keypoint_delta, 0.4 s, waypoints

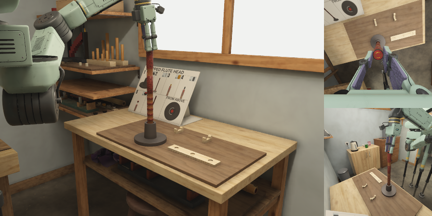R -50 42 1125, 13 99 8, 51 0 -86, 26. Base. Camera 1190, 0 25 97, 100 0 0

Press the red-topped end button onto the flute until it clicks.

R499496498508500492497500511 B500500500
